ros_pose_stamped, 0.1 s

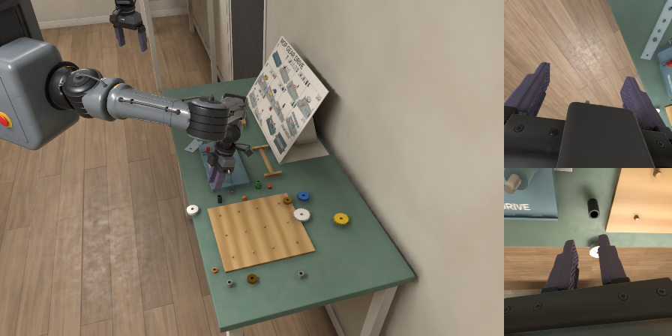R 254 -478 87, -28 18 -94, -55 -83 0, 28. L 529 20 372, 0 0 -100, 0 -100 0, 94. Base. Camera -649 -1058 1067, 68 33 -65, 44 -90 0
right_pose: {position: {x: 0.2544, y: -0.4784, z: 0.0875}, orientation: {x: -0.943, y: 0.285, z: 0.162, w: 0.049}}
right_gripper: {position: 0.0285}
left_pose: {position: {x: 0.5294, y: 0.0195, z: 0.3717}, orientation: {x: 1.000, y: 0.000, z: 0.000, w: 0.001}}
left_gripper: {position: 0.0940}
base: {forward: 0.0000, left: 0.0000, turn_left: 0.000}

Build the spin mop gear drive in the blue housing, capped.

right_pose: {position: {x: 0.2553, y: -0.4802, z: 0.0868}, orientation: {x: -0.871, y: 0.474, z: 0.114, w: 0.063}}
left_pose: {position: {x: 0.5295, y: 0.0195, z: 0.3715}, orientation: {x: 1.000, y: 0.000, z: 0.000, w: 0.000}}
base: {forward: 0.0002, left: 0.0001, turn_left: 0.000}
